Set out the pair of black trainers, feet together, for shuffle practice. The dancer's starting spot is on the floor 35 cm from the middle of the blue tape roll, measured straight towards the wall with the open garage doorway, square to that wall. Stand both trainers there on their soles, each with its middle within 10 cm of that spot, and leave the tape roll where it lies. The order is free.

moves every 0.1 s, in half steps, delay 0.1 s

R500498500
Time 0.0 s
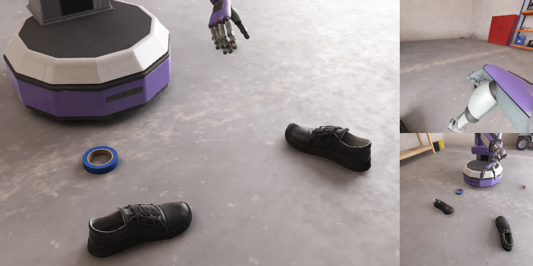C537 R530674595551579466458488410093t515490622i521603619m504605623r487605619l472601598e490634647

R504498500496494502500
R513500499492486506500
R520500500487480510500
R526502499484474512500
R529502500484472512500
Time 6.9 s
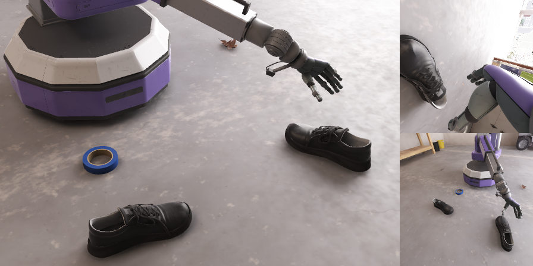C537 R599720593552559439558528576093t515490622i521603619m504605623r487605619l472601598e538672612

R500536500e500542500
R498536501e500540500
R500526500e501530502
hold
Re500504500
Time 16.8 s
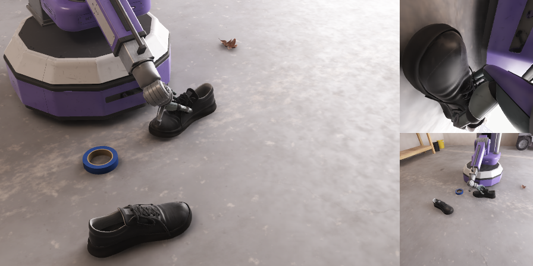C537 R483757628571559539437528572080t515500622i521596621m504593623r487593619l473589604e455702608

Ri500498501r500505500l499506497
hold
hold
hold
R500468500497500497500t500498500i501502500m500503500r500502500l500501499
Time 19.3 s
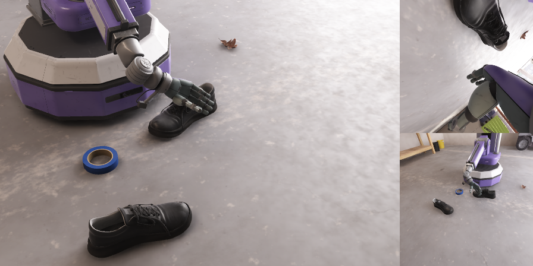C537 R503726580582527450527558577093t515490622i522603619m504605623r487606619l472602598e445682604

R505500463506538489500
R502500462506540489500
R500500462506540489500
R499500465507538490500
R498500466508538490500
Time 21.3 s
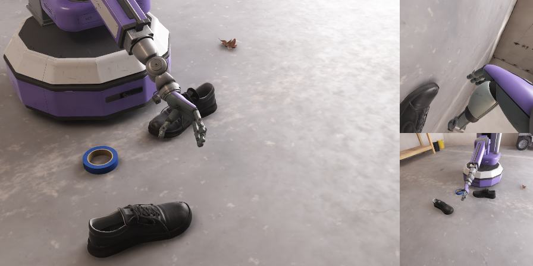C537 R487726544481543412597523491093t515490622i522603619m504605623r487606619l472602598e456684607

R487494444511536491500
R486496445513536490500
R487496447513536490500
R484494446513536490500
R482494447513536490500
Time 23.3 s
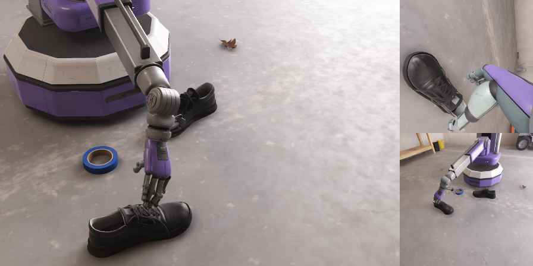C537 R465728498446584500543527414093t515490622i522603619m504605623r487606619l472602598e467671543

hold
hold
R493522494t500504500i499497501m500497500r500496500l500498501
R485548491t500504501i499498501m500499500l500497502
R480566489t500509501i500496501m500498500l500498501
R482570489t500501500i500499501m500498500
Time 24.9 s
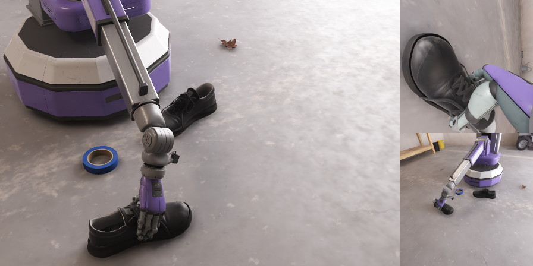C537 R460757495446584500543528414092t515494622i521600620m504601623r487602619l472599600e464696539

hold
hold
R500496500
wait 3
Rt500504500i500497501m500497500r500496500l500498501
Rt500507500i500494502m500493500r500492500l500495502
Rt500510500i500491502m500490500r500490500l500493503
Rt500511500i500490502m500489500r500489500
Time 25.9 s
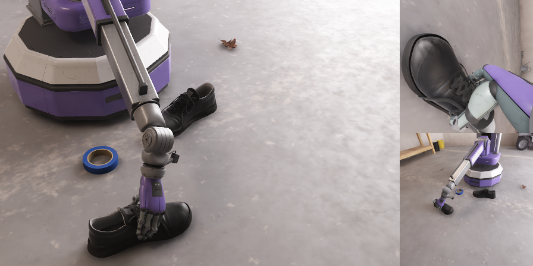C537 R460757495446584500543528414085t515497622i521597621m504598623r487597619l472597601e464696539

Rt500511500i500489501m500489500r500489500
Rt500506501i500491501m500489500r500489500l501497502
Rt500499500i500498500m500501500r500496500l501495502
Rt500505500i500496501m500503500l501493503
Rt501510500i500494501m500503500l500494502
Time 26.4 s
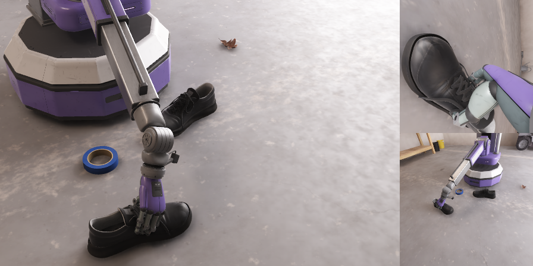C537 R460757495446584500543528414066t515505622i521588623m504583623r487582619l472590604e464696539

Rt501512500i500493501m500499500
Rt501513499i500490500m500496499r500499500
Rt501513499i500490500r500497500l500497501
Rt501513499i499490500m500497500l500497501
Ri499490500
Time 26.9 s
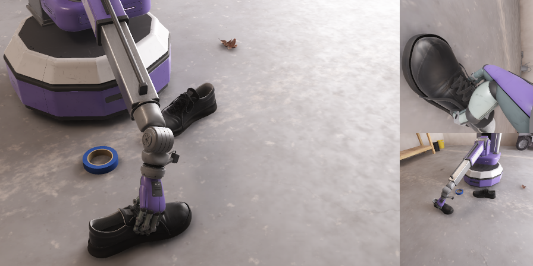C537 R460757495446584500543528414063t515508622i521587623m504583622r487582619l472583606e464696539

hold
R500494500
R500474500
R500450500t502509499i500489500r500499500
R500434500t501512499i500485500m500495500r500498500l500498500
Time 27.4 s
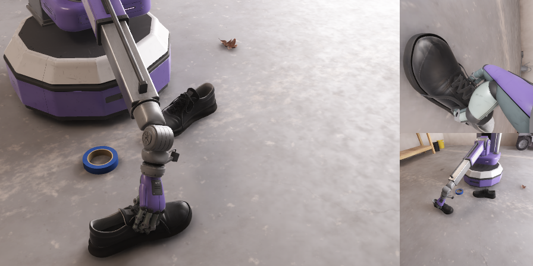C537 R460754495446584500543528414058t515511622i521586623m504582623r487580619l472581607e464695539

R500436500l500496501
R500460500t500512498l500496501
R500482500
hold
Rt499512498m500498499r500498500
hold
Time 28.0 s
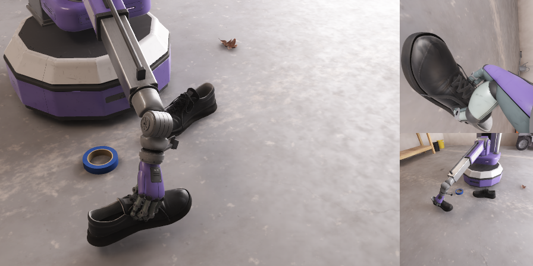C537 R460744495446584500543528414053t516513622i521583623m504579623r487579619l472577607e463685540

R505490506500506500500
R515480517500514500500
R524474529500524500500
R528478538500532500500
R530484541500536500500
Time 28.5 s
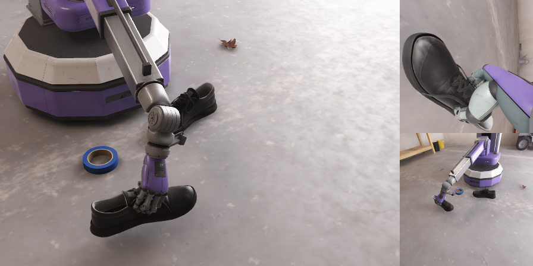C537 R464741500446584506533528410051t516514622i521582623m504579622r487577619l472577607e467683541

R532488545500536500500
R532490547500538500500i499488500m500498500r501498500
R532492549500540500500
R531494548500538500500
R531494548500538500500
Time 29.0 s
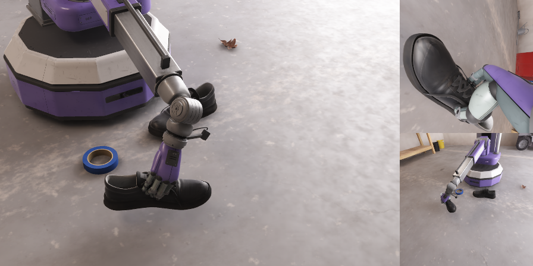C537 R472739512451584524501527404050t515515622i521581623m504578622r488576619l472576607e479681547

R529494548502538499500
R526494547502540499500
R527496549500540500500
R527496549500540500500i499491499r500498500
R525496550502540499500
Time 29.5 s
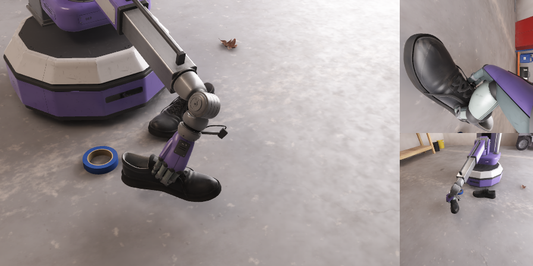C537 R480739525463584538468527409049t515515622i521580623m504578622r488576619l472576607e490680551

R523496549502538499500
R521498550503538501500t500511498i500488499m500497500r500498500l500497500
R522498552501538502500
R522496552500540500500
R522496552502540499500
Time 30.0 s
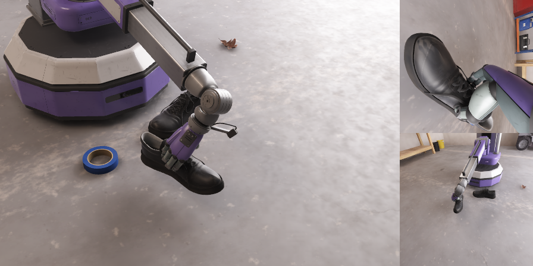C537 R486739539478584549439527426047t515516622i521580623m504576623r488574620l472574607e497681555

R519496551502540499500
R519496551502538499500
R517496552500538500500
R517496552500538500500r500498500
R515498552502540499500
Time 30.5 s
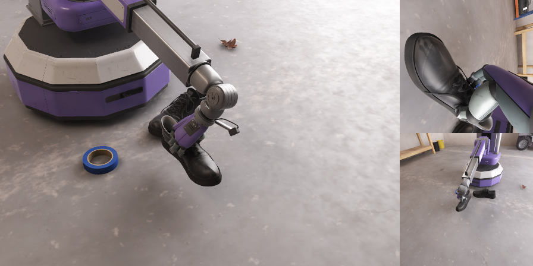C537 R492739552496585553417527451046t515516622i521579623m504576623r488574620l472573607e500680560

R515496552502540499500
R513496553502540499500
R513496553500538500500
R513496553500538500500
R513496551502538499500
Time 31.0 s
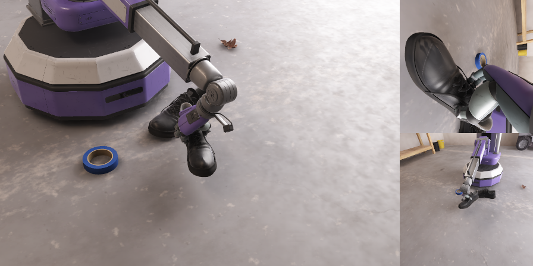C537 R497739566515585551405527483046t515516622i521579623m504576623r488573620l472573607e499680566

R511496552501538497500
R510496555501540497500r500498499
R510498555500540500500
R509500553500540500500
R509502553502538499500
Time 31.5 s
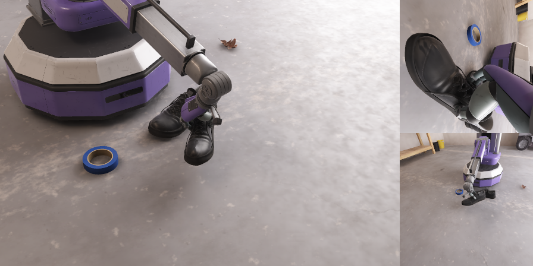C537 R501739580532585543405527517045t515517622i521578623m504575623r488573619l472573607e496680574

R509502553502538499500r500500501
R507504554502540499500
R507504554499540498500t500512498i499488499m500497499r500499500l500499500
R507508554499538498500r500497499l500498500
R506512552502538499500
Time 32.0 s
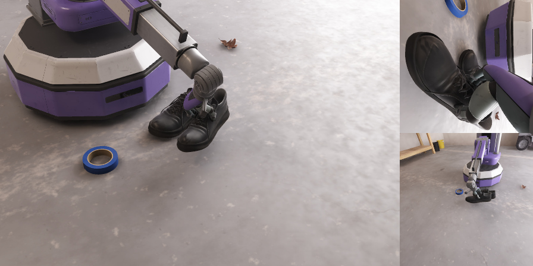C537 R504741593545585529417528548045t515517622i521578623m504575622r488573620l472573607e490681584

R504520551502536499500
R504528547500534500500r500499500
R502538539500528500500
R502546523502518499500
R501548511501508497500
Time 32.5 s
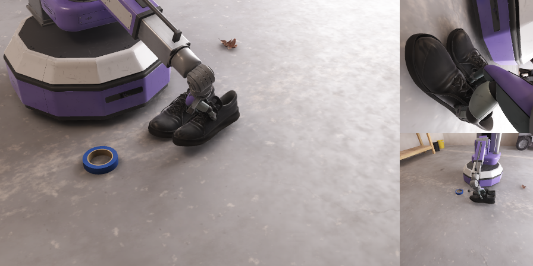C537 R506749604551585515434527570044t515517622i521577623m504574622r488572619l472572607e485686596

R499540503
R498526501
R499510498
hold
Ri500490499m500500501r500499500
hold
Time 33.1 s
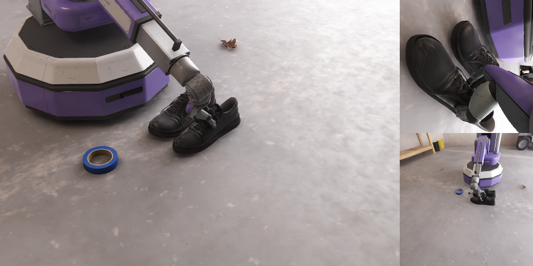C537 R506756605552584515436528572044t515516622i520576623m504574623r488571619l472572607e484694596

R500498500500500500500
hold
hold
hold
R500498500
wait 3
Ri500491499r500499500
Rt500506500i500496500
Rt500499500i500501500r500501500
Rm500501500l500501500
Ri500501500
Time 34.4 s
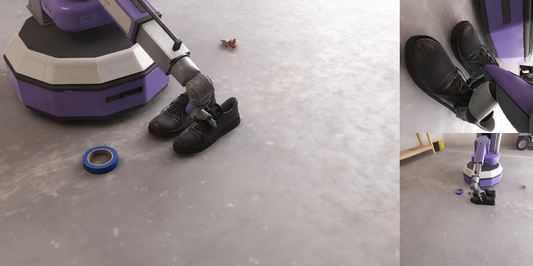C537 R506756605552584515436527572046t515514622i520578623m504574623r488571619l472572607e484694596

Rt500500499m500502500r500502500l500502500
Rt500499500i500501500m500502500r500502500l500503500
Rt500495500i500505500m500506500r500506500l501505500
Rt500492500i500510500m500510500r500512500l501509499
Rt500490500i500511500m500512500r500515500l500515497
Rt500494500m500510500r500513500
Rt500498500l500508497
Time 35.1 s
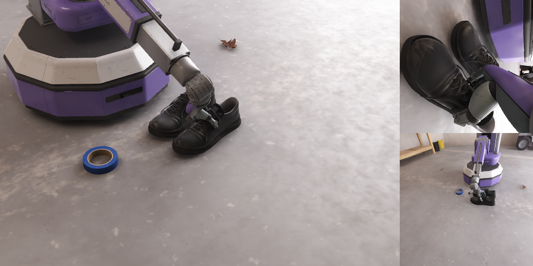C537 R506756605552584515436527572066t515506622i520588623m504585623r488584620l473583606e484694596

Rt500501500
Rl500502499
hold
hold
R498474501t500498500i501502500m500502500r500503500l500502499
R498448501t501494500i501505499m500506500r500506500l500504498
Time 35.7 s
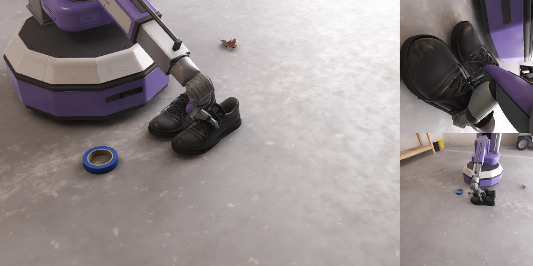C537 R506756605552584515436527572072t515504622i521591622m504591623r488591620l472592603e484694596

R498426501t500491500i500508498m500509500r500506500l500506497
R500416500t500490500i500510497m500511500r500510500l499507496
R499410503497500497500t500491500i500508498m500509500r500509500l499506497
R497408503495500494500
R491406509492500488500r500503500l500502499
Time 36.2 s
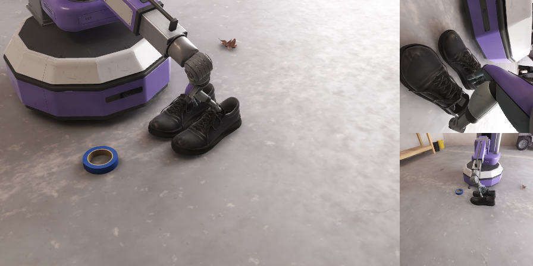C537 R506736605553584513436529571093t515491622i521602619m504604623r488604620l471601599e483678598

R482408513491500486500
R475418518491500486500
R472426520491498486500
R472436520491498486500
R474444516492500488500
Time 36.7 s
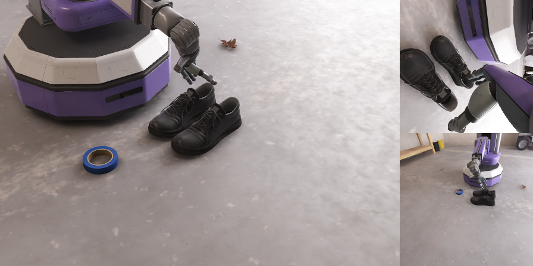C537 R501715608562578507440541568093t515490622i521603619m504605623r488606620l471602598e473659606

R484468509
R495488503
hold
hold
hold
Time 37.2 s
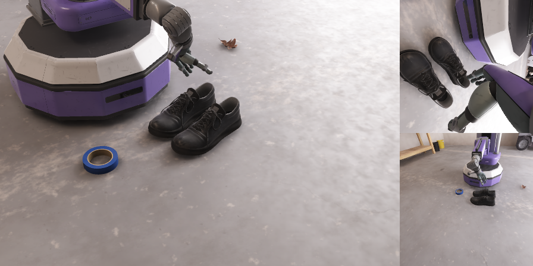C537 R498709610565576505441545567093t515490622i521603619m504605623r488606620l471602598e467653610

hold
hold
R498500501
hold
hold
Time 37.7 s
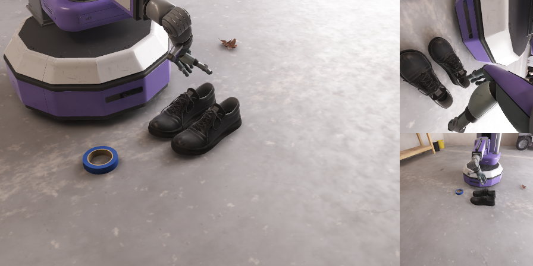C537 R498709610565576505441545567093t515490622i521603619m504605623r488606620l471602598e467653610

hold
hold
hold
hold
hold
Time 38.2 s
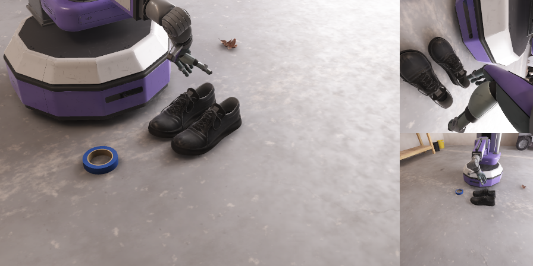C537 R498709610565576505441545567093t515490622i521603619m504605623r488606620l471602598e467653610

done
